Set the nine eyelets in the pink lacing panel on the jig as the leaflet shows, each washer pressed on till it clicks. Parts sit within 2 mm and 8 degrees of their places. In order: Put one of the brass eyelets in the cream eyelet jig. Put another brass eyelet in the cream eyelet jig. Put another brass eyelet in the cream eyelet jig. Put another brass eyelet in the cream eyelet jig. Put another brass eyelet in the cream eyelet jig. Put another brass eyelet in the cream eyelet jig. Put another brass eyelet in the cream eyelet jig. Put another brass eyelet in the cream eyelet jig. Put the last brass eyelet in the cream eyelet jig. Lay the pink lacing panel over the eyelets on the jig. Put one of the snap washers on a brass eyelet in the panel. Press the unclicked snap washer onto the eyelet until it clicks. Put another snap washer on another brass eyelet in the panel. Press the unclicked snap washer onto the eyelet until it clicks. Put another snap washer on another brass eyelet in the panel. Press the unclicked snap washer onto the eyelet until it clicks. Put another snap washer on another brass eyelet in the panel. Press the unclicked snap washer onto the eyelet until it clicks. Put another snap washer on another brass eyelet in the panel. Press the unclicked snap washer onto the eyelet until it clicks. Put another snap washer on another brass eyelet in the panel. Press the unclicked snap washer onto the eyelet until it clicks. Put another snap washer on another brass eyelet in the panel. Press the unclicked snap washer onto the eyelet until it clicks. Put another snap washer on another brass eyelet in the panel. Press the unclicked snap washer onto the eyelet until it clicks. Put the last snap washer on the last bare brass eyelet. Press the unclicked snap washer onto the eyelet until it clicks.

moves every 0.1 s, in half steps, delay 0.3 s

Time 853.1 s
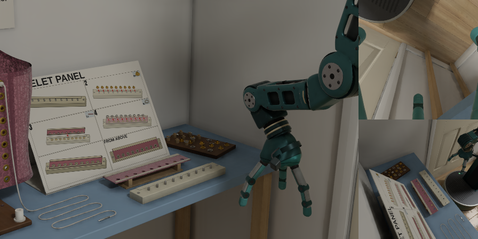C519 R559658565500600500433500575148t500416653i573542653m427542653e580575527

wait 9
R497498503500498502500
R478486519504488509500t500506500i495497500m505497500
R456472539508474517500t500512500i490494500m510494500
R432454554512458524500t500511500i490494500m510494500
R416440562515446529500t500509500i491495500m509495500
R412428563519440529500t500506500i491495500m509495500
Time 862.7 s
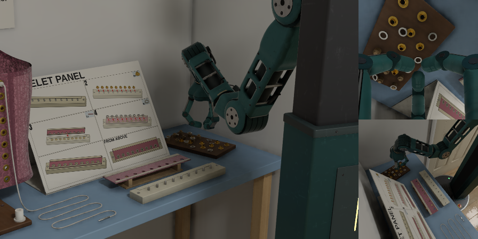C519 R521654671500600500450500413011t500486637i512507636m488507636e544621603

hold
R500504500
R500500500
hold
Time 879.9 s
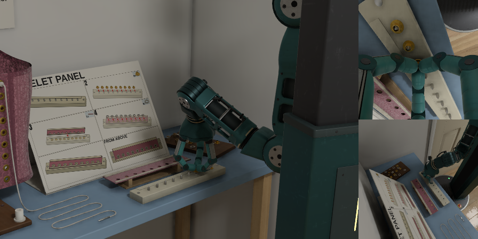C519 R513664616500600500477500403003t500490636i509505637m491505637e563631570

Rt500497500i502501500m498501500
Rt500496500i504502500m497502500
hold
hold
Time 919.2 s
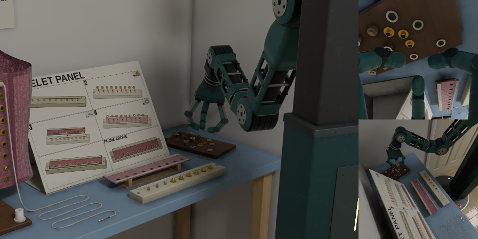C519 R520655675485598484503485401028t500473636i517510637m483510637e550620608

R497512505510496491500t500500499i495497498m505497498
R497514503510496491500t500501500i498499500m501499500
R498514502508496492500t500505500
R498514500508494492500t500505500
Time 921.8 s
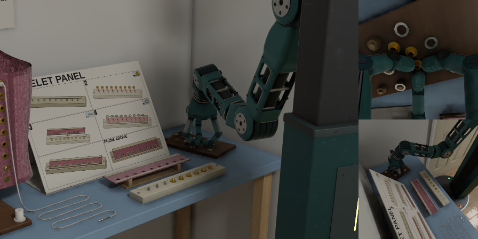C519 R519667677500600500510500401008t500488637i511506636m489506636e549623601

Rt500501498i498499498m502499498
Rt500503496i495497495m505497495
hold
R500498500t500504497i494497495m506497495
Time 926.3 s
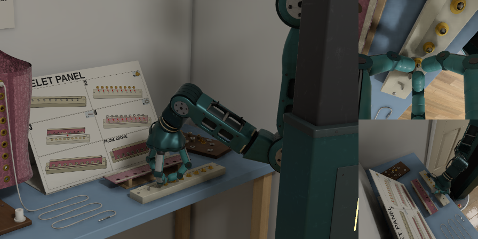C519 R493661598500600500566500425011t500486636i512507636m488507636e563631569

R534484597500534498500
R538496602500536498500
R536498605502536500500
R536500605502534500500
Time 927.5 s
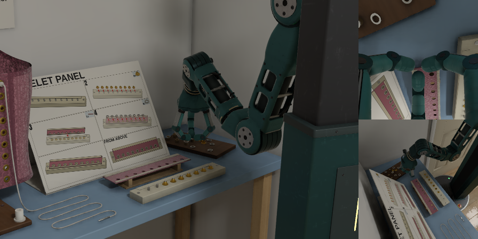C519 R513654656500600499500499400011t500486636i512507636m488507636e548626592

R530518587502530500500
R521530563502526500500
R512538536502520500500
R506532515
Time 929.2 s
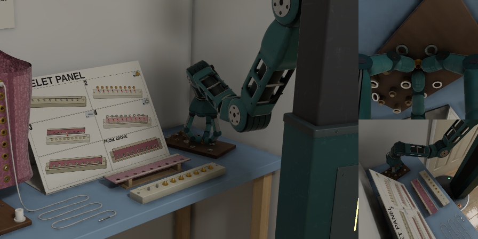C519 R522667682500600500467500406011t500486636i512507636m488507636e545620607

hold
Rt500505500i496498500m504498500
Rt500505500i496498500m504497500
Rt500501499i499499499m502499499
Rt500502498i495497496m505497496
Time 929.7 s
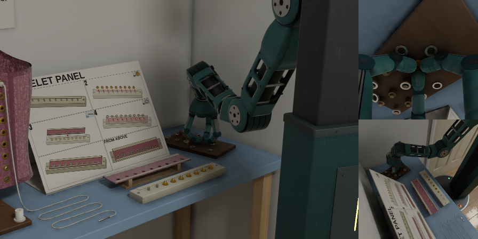C519 R522667682500600500467500406004t500490636i509505636m491505637e545620607

R500492500t500503496i494497494m506497494
R500474500i494496495
R495454487500492500500i493496495m506496495
R485440460500480500500t500505496i493496494m507496494
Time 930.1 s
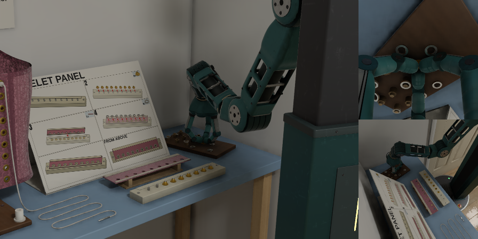C519 R522666682500600500467500406003t500490637i509505637m491505637e545620607

R474446432500470500500i492496494
R465466410500466500500
R460486396500464500500
R457496391498464500500
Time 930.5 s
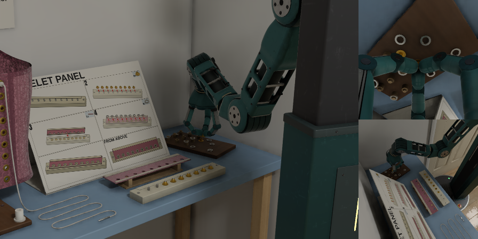C519 R520657676500600500475500403003t500490636i509505636m491505636e545622603

R457500391498464498500
R457502393498464498500
R459502392498464500500
R459500392498466500500
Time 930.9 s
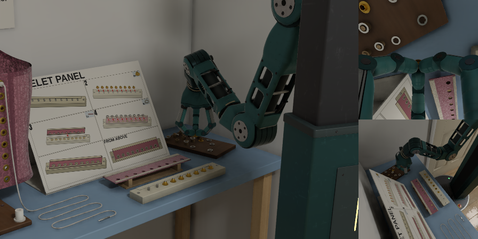C519 R512654655500600501500501400003t500490636i509505636m491505636e548627589

R458500395498466500500
R458500395498464500500
R457502393498464500500
R457502393498464500500
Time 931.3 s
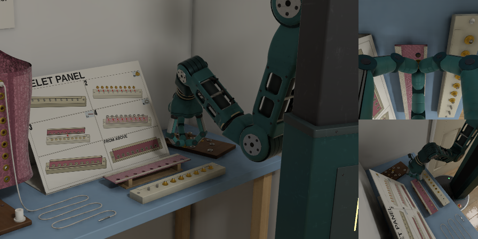C519 R503654633500600501525501403003t500490636i509505636m491505636e552629578

R457502393498466500500
R459506394498466500500
R463514408498470500500
R471524429498474500500
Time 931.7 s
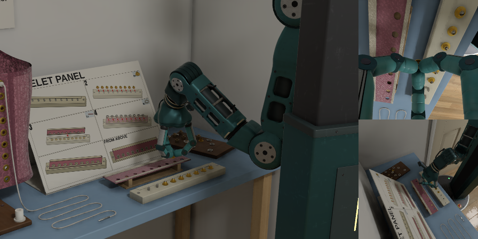C519 R495654611500600501549501413003t500490636i509505636m491505636e555630572

R482526455496482501500
R491524479496490501500
R497518495498496502500
hold
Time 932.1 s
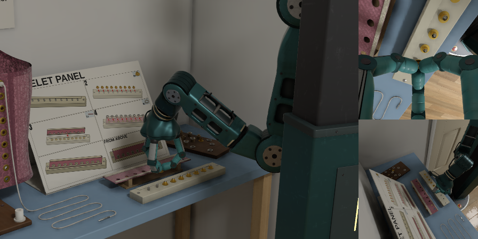C519 R488657594501600501566500425003t500490636i509505636m491505636e557630570

hold
hold
R498510500
R498520500
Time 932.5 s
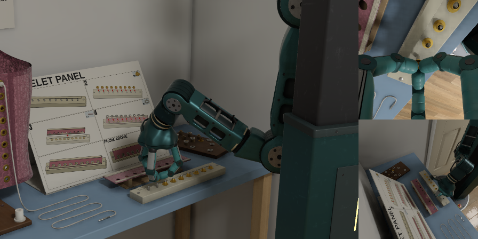C519 R488660592500600500568500427003t500490636i509505636m491505636e559631570

R500524500
R500520500t500504497i494496495m506497496
R500512500t500501499i498499498m502499498
Rt500499500i501500500m499500500
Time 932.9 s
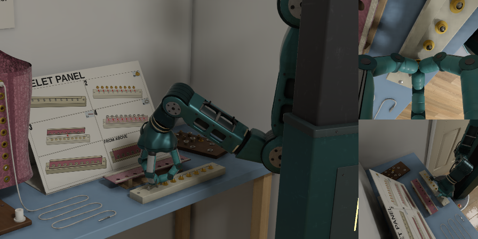C519 R487663592500600500568500427003t500490636i509505636m491505636e560631570

Rt500498500i501501500m499501500
Rt500497500i502501500m498501500
Rt500496500i503502500m497502500
R500500500
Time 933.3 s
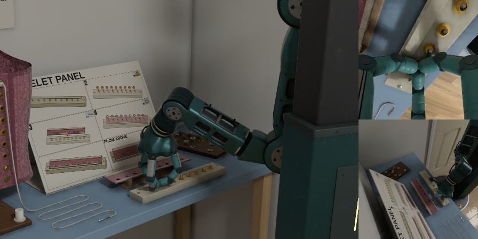C519 R487665592500600500568500427005t500490636i509505636m491505636e560631570

hold
R500498500
R500480502500506500500
R502460508500512500500
R509452531500524500500
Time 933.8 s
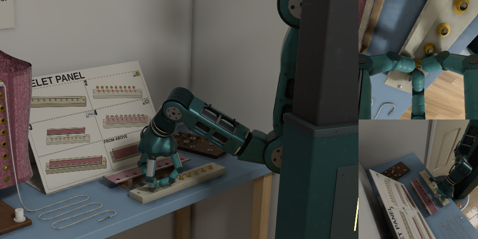C519 R487665592500600500568500427012t500486636i512507636m488507636e560631570

R519456555500534498500
R526470570500538498500
R528482578500538500500
R528494580502538500500
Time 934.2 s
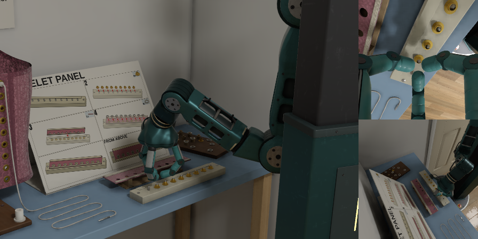C519 R489657596499600500559500419012t500486636i512507636m488507636e556630571

R527498582502540500500
R529500582502540498500
R529500582500540500500
R528500580500538500500
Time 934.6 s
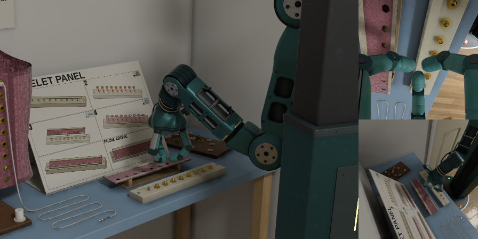C519 R494654612500600500534500406012t500486636i512507636m488507636e552630574

R528500580502538500500
R528500580502538498500
R529500582502538498500
R527498582502540500500
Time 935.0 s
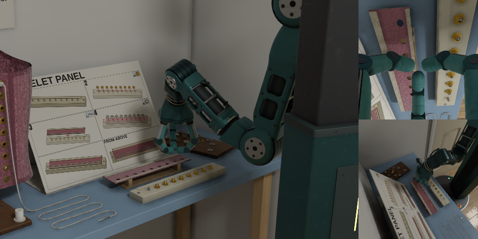C519 R500654629499600499507499400012t500486636i512507636m488507636e548629580

R527500580502540500500
R528500580502538500500
R529500582502538500500
R529498582502538500500
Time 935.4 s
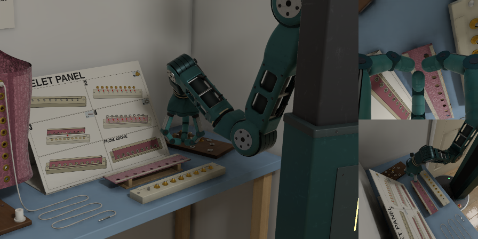C519 R506654646500600499478499402012t500486636i512507636m488507636e544626589

R529498582502540500500
R528500580500540500500
R528502580500538500500
R528508580502538500500
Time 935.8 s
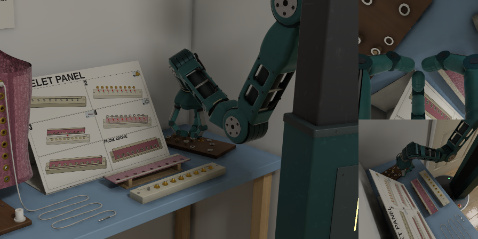C519 R512654663500600500452500412012t500486636i512507636m488507636e540621601

R526516576502538500500
R520528559502534500500
R513536540502528500500
R506532519502516500500
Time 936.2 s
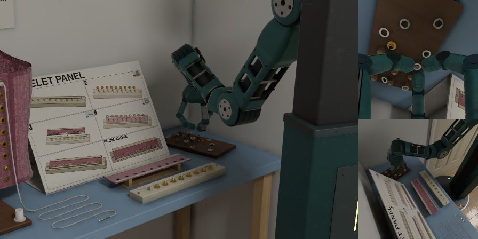C519 R518655679500600500430499429012t500486636i512507636m488507636e538613614

R503522505500508500500
R500510500
hold
hold
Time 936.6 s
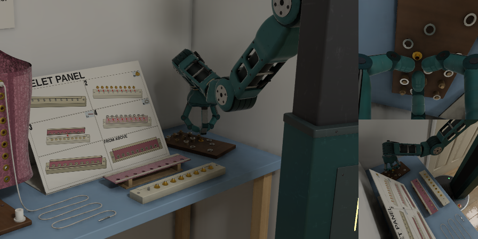C519 R520662687500600500419500441012t500486636i512507636m488507636e537609619

hold
R500510498
R500520498
R500522498
R500518500
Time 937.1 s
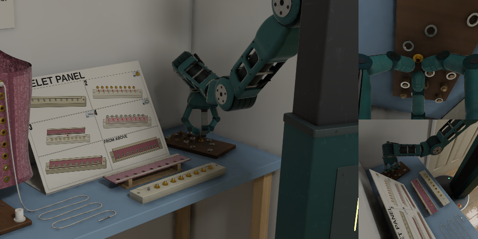C519 R520662687500600500419500442012t500486636i512507636m488507636e537609619

hold
hold
hold
Rt500505500i496498500m504498500
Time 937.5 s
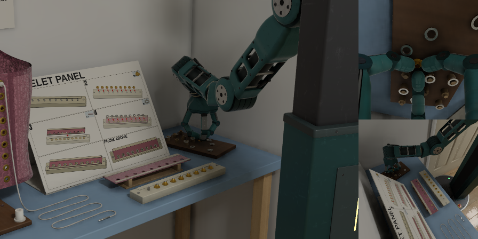C519 R520667686500600499419500442012t500486636i512507636m488507636e537610618

hold
Rt500505500i496498500m504498500
Rt500504500i496497500m504498500
Rt500499500i499500500m501500500
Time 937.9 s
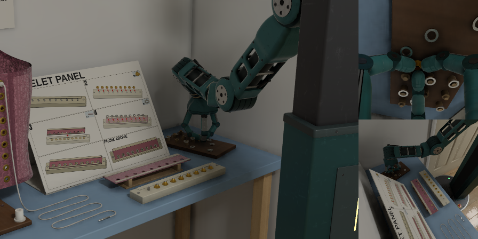C519 R520667687500600500419500442006t500489636i510506637m490506636e537610618

Rt500502498i497498497m504498497
Rt500503497i495497495m505497495
hold
R500492500t500504497i494496495m506496495
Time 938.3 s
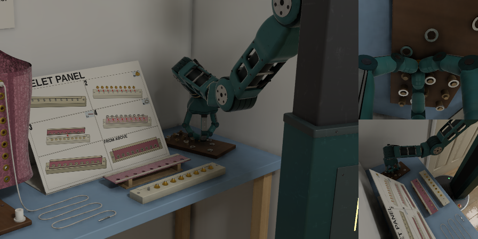C519 R520667687500600500419500442004t500490636i509505637m491505637e537610618

R500474500i493496495
R496456491500492500500t500505496i493496494m507496494
R487444470500476500500i492496494m508495494
R479448445500466500500
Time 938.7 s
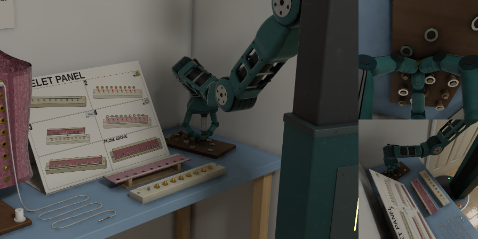C519 R520665687500600500419500442003t500490636i509505637m491505637e537610618

R473466428500462500500
R469484417500460498500
R466494413500460498500
R466498413498462500500
